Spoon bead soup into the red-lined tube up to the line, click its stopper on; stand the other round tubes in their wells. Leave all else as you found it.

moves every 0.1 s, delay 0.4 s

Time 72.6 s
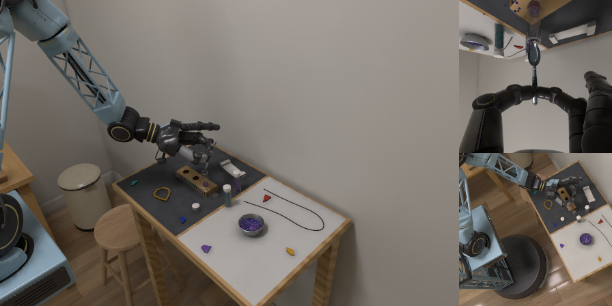C534 R478650483591542504497496600000t500488658i530600674m500509660r470600674e377517448

hold
hold
R501496500
R502492499501499502500
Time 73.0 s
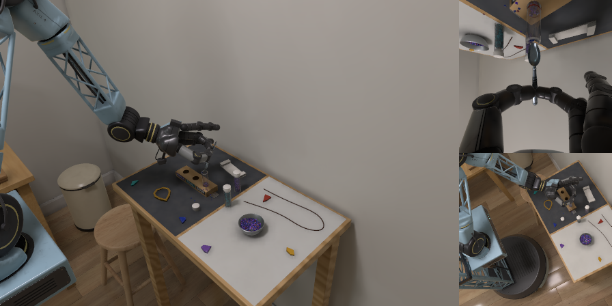C534 R478650484591542504497496600000t500488658i530600674m500509660r470600674e377517449

R504492499502497506500
R507494498503495510500
R510496500503492513500
R511497502502490514500
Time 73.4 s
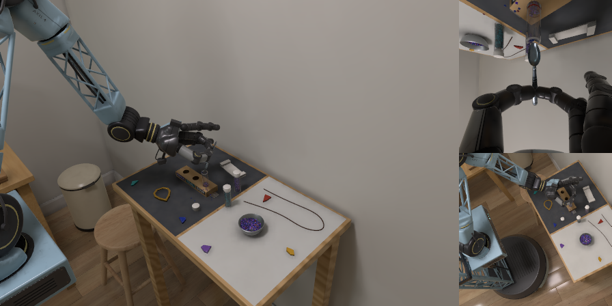C534 R478649484591542504497496600000t500488658i530600674m500509660r470600674e377517448

R510498506498487512500
R510500511494484508500
R509502514492482506500
R509502515492482505500
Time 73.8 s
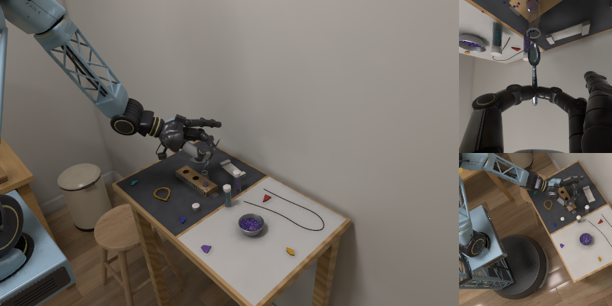C534 R481647484585552511492493599000t500488658i530600674m500509660r470600674e379511438

R508501514492483505500
R507502514491483504500
R506503514491483504500
R506504513491483505500
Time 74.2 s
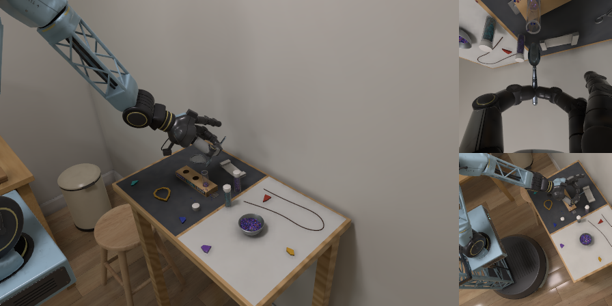C534 R484648488574563523472498596000t500488658i530600674m500509660r470600674e383509431

R506503513492483505500
R505504513492482505500
R504504512492483505500
R503504513491483504500
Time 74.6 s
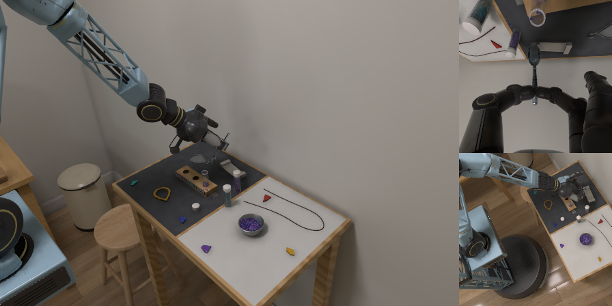C534 R487649494565570531451508587000t500488658i530600674m500509660r470600674e387509430

R502505513491483504500
R502505511491483505500e514505503
R502505510492483505500e511506506
R500504511492482505500e507507510
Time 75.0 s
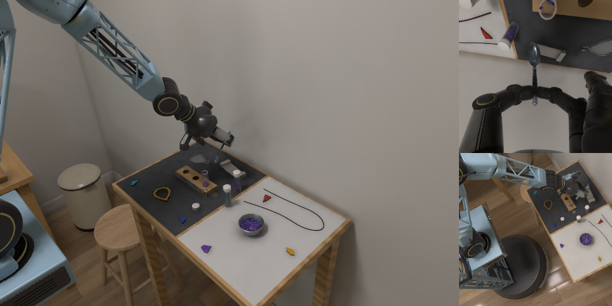C534 R488651499552578535431514571000t500488658i530600674m500509660r470600674e393510428

R500506510491483504500e506509514
R501505508491483504500e504509516
R500505507491483504500e503510518
R500505507491483505500e502512520
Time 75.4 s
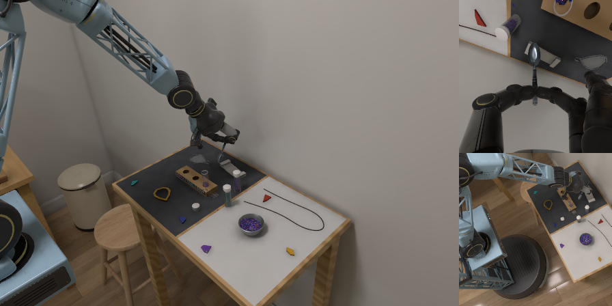C534 R489653504539585536416518551000t500488658i530600674m500509660r470600674e397512430

R499506507491483505500e502513521
R499506506491483504500e502513521
R498505505491483504500e504512519
R499504504491484504500e504513519
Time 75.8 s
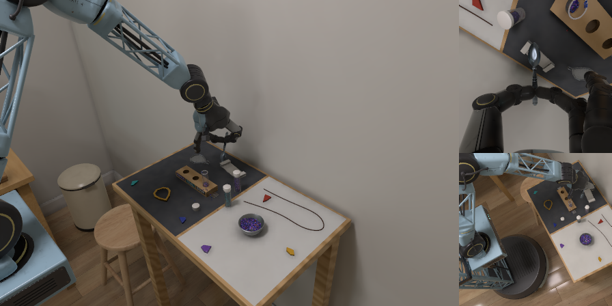C534 R488655507526591533405518526000t500488658i530600674m500509660r470600674e399515436

R499505503491484504500e502515521
R498506502491483504500e500517523
R498505502491483504500e499518524
R498505501491483505500e499519525
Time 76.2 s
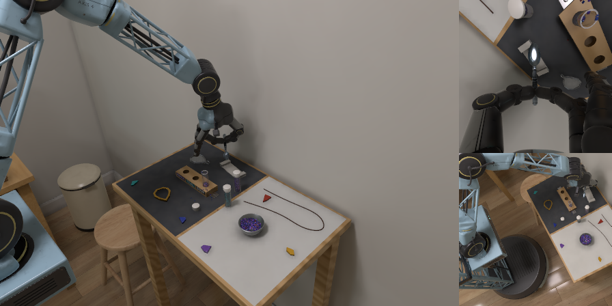C534 R487657509514596525401515501000t500488658i530600674m500509660r470600674e400520445

R499504500491483505500e499519524
R498505500491483504500e498520524
R500509500491484504500e499523525
R501515500491485504500e500527528
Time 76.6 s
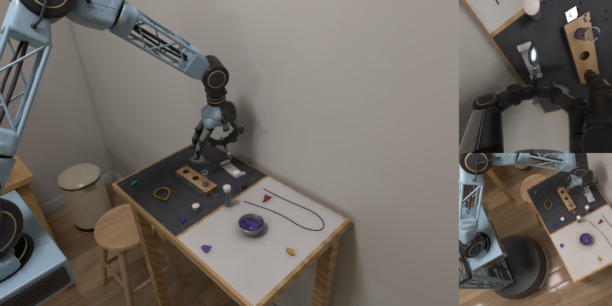C534 R486659510504599515403508476000t500488658i530600674m500509660r470600674e400526453

R506526502494489503500e504531529
R508534504497494501500e508530524
R508531504499498500500e510523515
R506521503e508514508
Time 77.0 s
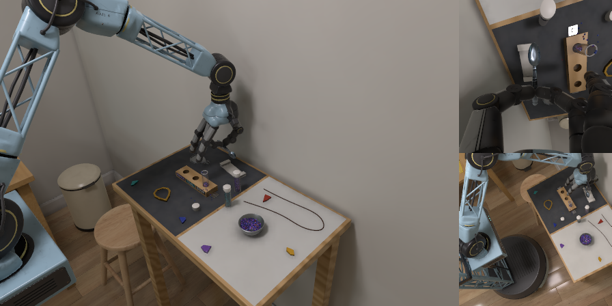C534 R486662510497600503411498454000t500488658i530600674m500509660r470600674e399534463

R502509502e504505503
hold
R500500500
hold
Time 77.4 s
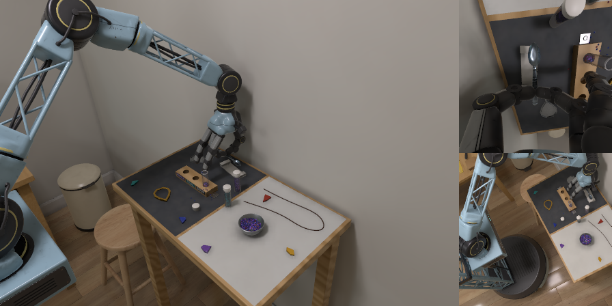C534 R488673511494600496417493445000t500488658i530600674m500509660r470600674e402546472

hold
hold
R501505500t500503498i500501499m500497499r500501499
R502510500i500503498m500498499r500504498
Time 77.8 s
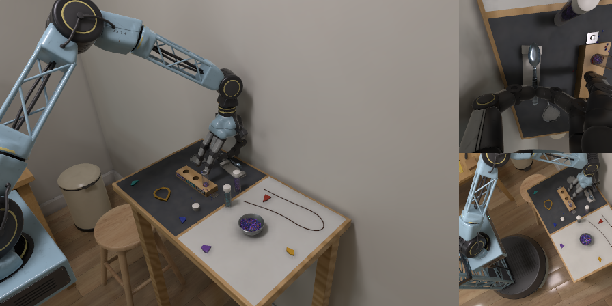C534 R489676512494600496417493445000t500488658i530600674m500509660r470600674e403547473

R502515500t500502498i500506496r500506496
R502514500t500502499i500508495r500508495
R501512500i500508495r500508495
R501509501i500507496m500499500r500507495
R500505500i500506496r500506496
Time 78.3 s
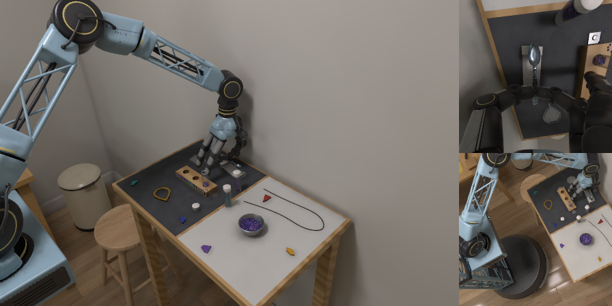C534 R489678512494600496417493445000t500488658i530601673m500509660r470601673e403548474

R500503500t500501499i500504498r500505497
Ri500503498r500504497
Rr500503498
Ri500501499
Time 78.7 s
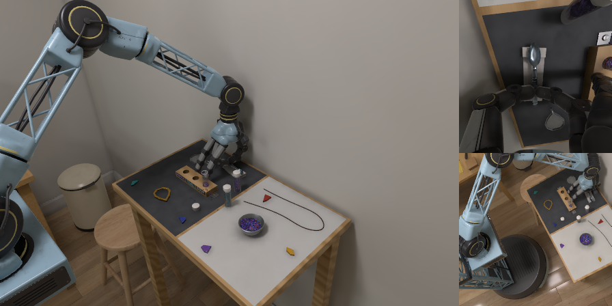C534 R490682512494600496417493445000t500488658i530611667m500509660r470610668e405551475

Rt500501500r500501500
Rt500500501i500500501m500499500r500499501
Rt500499500m500501500
hold
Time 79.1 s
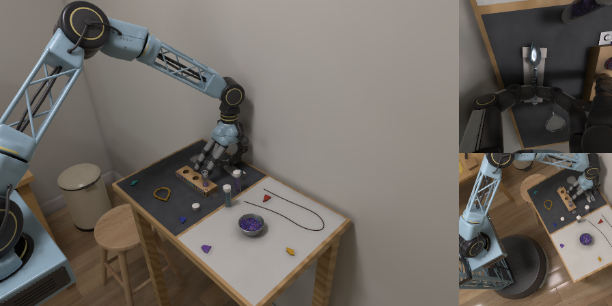C534 R490683512494600496417493445000t500487658i530616664m500510661r470615665e405552475

Rt500498500m500502500r500499500
R500500500t500498500m500502500r500499501
Rt500495500m500506500
Rt500492500i500504497m500509500r500504497
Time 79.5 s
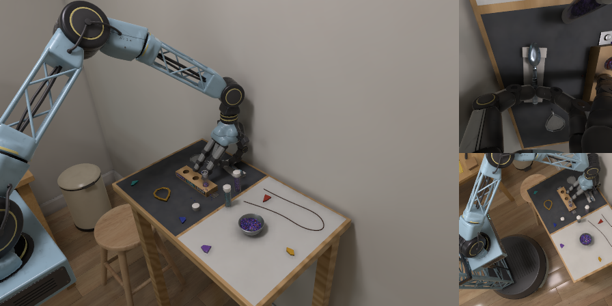C534 R490683512494600496417493445000t500487658i530617664m500510661r470616664e405552475

Ri500505496m500508499
Ri500507494r500509492
Rr500506494
hold
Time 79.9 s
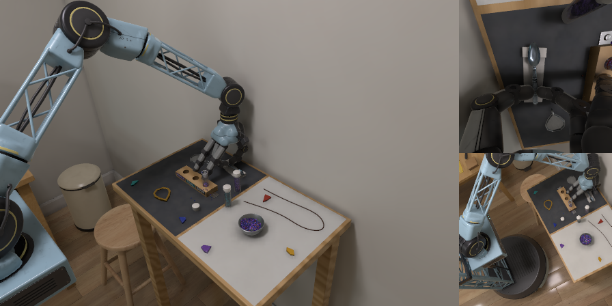C534 R490683512494600496417493445004t500485658i530617664m500512661r470616664e405552475

Rt500498500i500504497r500502499
hold
Ri500502498
Rt500498500
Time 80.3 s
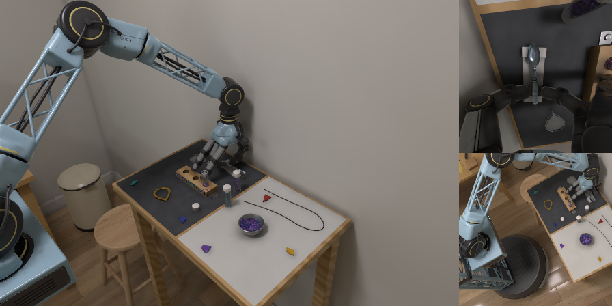C534 R490683512494600496417493445018t500479658i530621660m500520660r470623658e405551475

hold
hold
R500493500t500494500m500503500
R498485499t500490500m500507500
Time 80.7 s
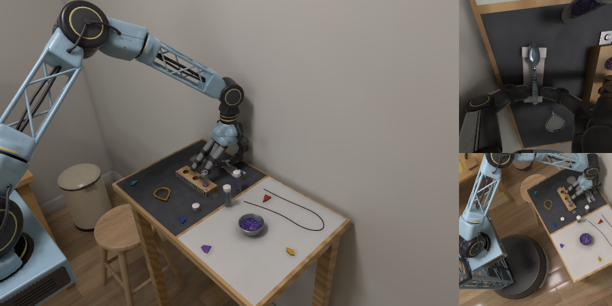C534 R490683512494600497417493445019t500478658i530625657m500520660r470625657e405551475

R496470498t500487501m500508500
R495459496499499500500t500488501
R492454490499495499500t500491500e479475488
R488458483499490499500t500497499e472475490
R486473477499486498500t500503500e471480493
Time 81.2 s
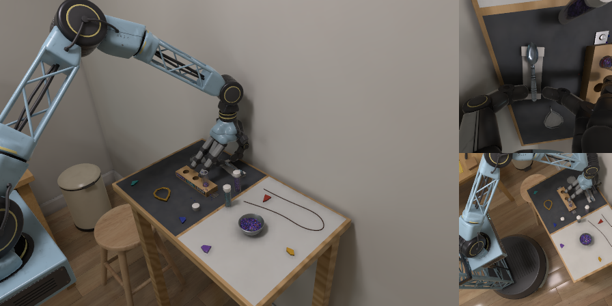C534 R489680511494600497417494445027t500473658i530625657m500524660r470625657e404550474

R486489475498482497500t500505500e474485496
R487499474498481496500e478486494
R487499474498480496500e479486493
R487499473498481496500e478488494
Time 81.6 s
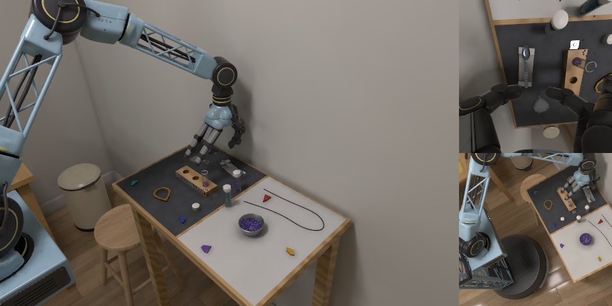C534 R485663507496600496422495438041t500464657i530625657m500528660r470625657e396540470

R487500473498481496500e477490495
R486500474498481496500e478489494
R486499474498480497500e482486489
R487500474498481497500e483486488
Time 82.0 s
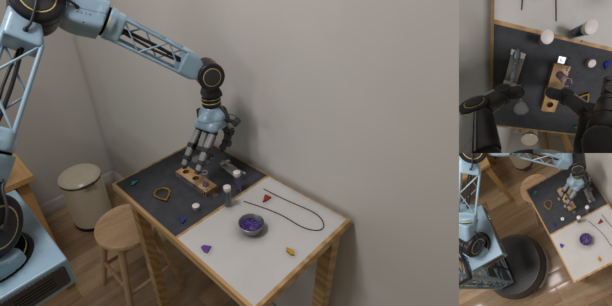C534 R481662496503600495441498419036t500469658i530625657m500528660r470625657e387533466

R487501474498481496500e483487488
R487502474499481496500e482489490
R487503474499481496500e485489489
R488508473498481496500
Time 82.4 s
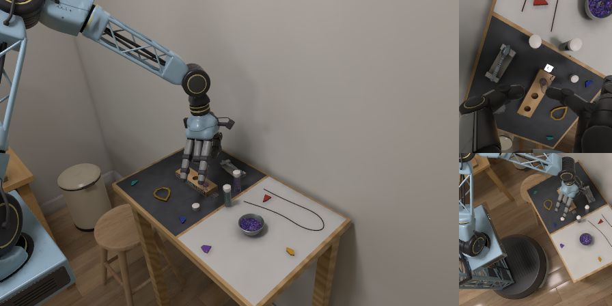C534 R476662486510599495465499406036t500469658i530625657m500528660r470625657e379528463

R487511474498481496500
R487515474499481497500
R487518474499481497500
R488520475499482497500
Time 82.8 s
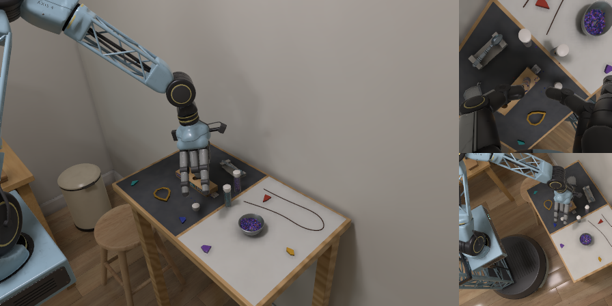C534 R471663475516599498491499400036t500469658i530625657m500528660r470625657e373523457

R488520478499484497500
R491516484499489497500
R494511489499493498500
hold
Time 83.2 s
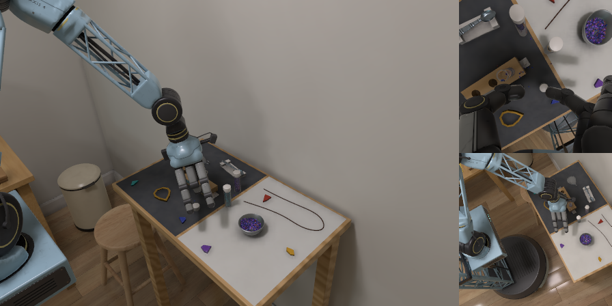C534 R466669465522598501518497402036t500469658i530625657m500528660r470625657e376517448

R499502498500499500500
hold
R500500500
hold
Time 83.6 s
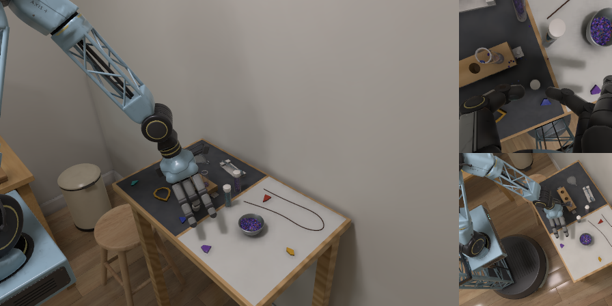C534 R463675459525597503533495406036t500469658i530625657m500528660r470625657e382514442

hold
R500505500
R501511500
R502519500
R502523499501500501500
R502522499
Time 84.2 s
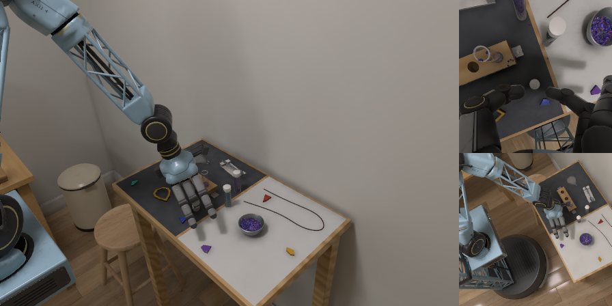C534 R463675459525597504533495406036t500469658i530625657m500528660r470625657e382514441

R502515499
R501507501
hold
R500500500
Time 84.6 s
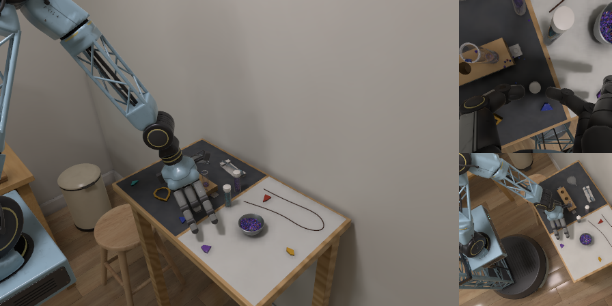C534 R464682459524597504533495406036t500469658i530625657m500528660r470625657e389516443

hold
hold
hold
hold
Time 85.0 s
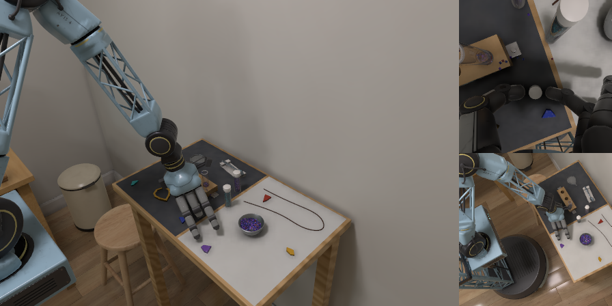C534 R465686459524597504533496406036t500469658i530625657m500528660r470625657e394518444

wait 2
Rt500503500m500496500
Rt500504500m500495500
Rm500495500
Rt500504500m500495500
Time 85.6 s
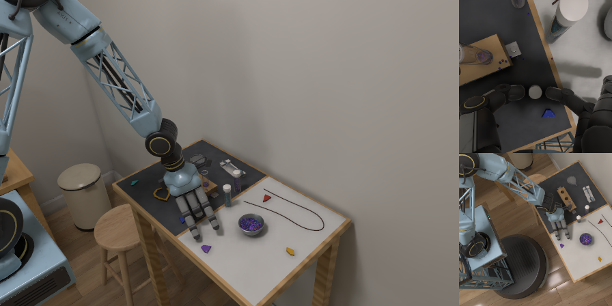C534 R464686459524597504533496406036t500469658i530625657m500528660r470625657e394518443

Rt500503500m500495500
Rt500503500m500495500
Rt500503500m500495500
Rt500504500m500495500
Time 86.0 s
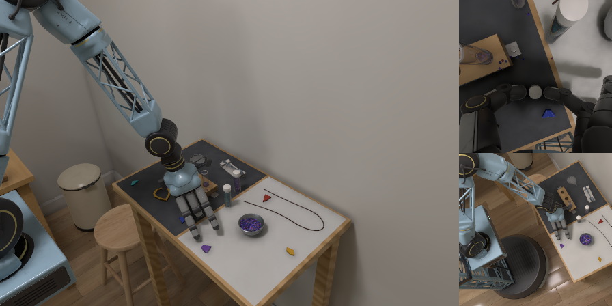C534 R464686459524597504533496406029t500472658i530625657m500524660r470625657e394518443

Rt500502499m500496498
Rt500506496i500494505m500488493r500496504
Rt500511493i500493506m500481488r500493506
Rt500513493i500493506m500479488r500493506
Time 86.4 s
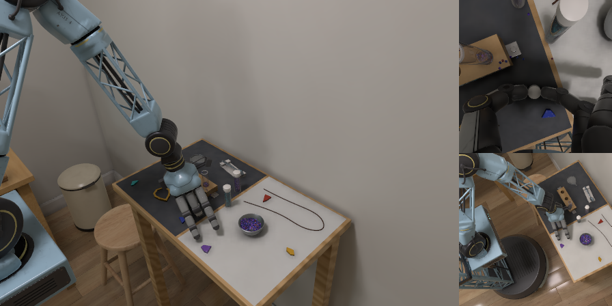C534 R464686459524597504533496406021t500475658i530625657m500519660r470625657e394518443

Rt500514493i500492506m500479488r500492506
Rt500513494i500492506m500479489r500492506
Ri500492506r500492506
Ri500492505r500492505
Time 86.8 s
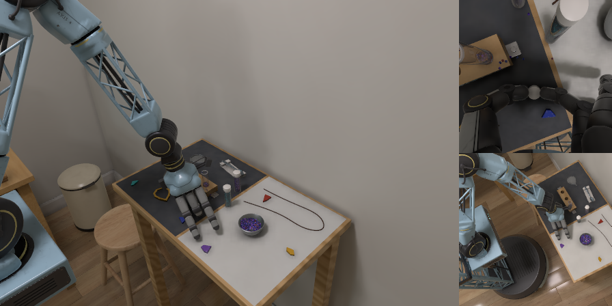C534 R464686459524597504533496406017t500476657i530620661m500517659r470620661e394518443

Ri500492505r500492505
Ri500493504r500492505
R500497500i500492504r500492505
R500492501
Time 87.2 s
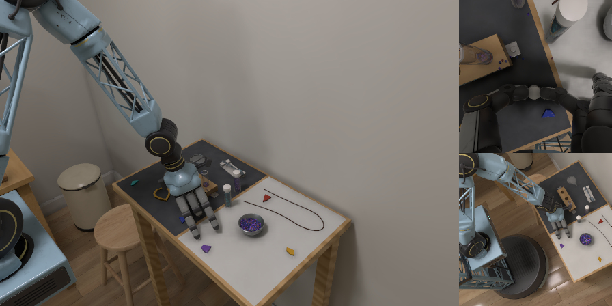C534 R464686459524597504533496406017t500477657i530611668m500517659r470615665e394518444

R501485505501501500500i500494503r500492505
R502479511500504500500i500494503r500492505
R502475517500506500500r500492505
R502475524500507499500e466502515
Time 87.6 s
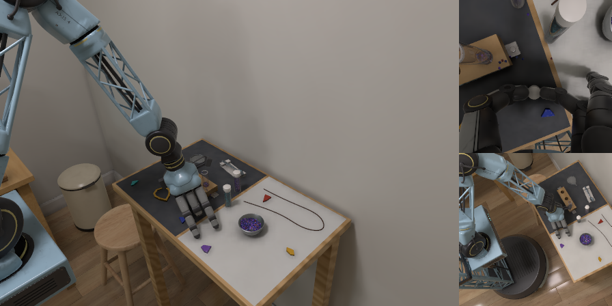C534 R464685458524597504533495406017t500477657i530602673m500517659r470610668e393518444

R504477528500509499500e468506518
R504478532500510500500
R504478534499511500500
R504478532499510500500e468516526
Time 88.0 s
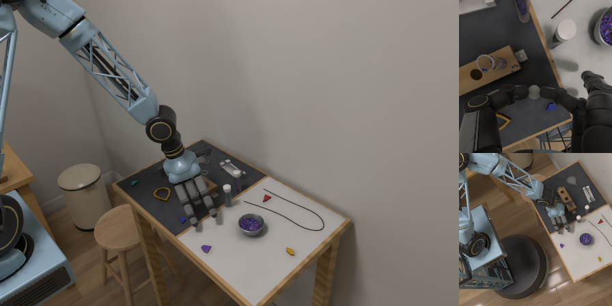C534 R465677463524597503527496404017t500477657i530595676m500517659r470600674e384517446

R503483525500508499500e476513520
R502490516500505499500
R501496506
hold
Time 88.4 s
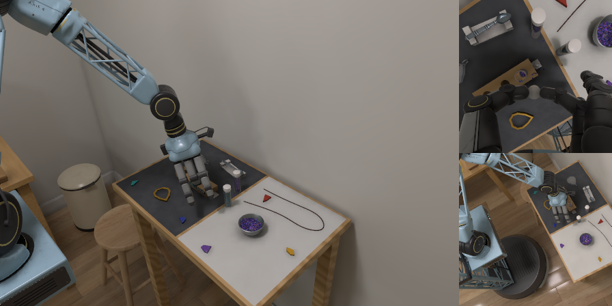C534 R466668476524597499514496401017t500477657i530595676m500517659r470598676e371519453

hold
hold
hold
R499503498500500501500
